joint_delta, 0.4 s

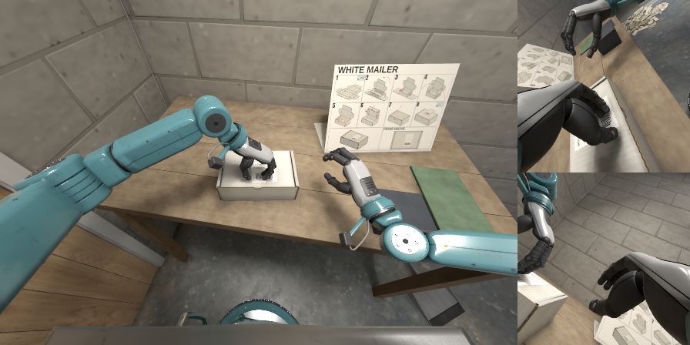R joints 62 68 -101 133 -60 -61 123, 474 -187 142, 77 32 -55, 56 8 83, 32, tips 15 23 125, 21 70 125, 4 70 125. L joints 73 23 -68 94 75 -71 -16, 484 6 93, -1 8 -100, -18 98 8, 31, tips 15 -24 124, 21 -70 126, 4 -70 126. Torso joints 271. Base. Head 0 52. Camera 158 0 519, 62 0 -78, 0 -100 0

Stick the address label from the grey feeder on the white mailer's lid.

R508523505511504514506512t500493500i500507500m500507500 L536577532548570461480507t500503500i500496500m500496499 T499 B500500500 E501500
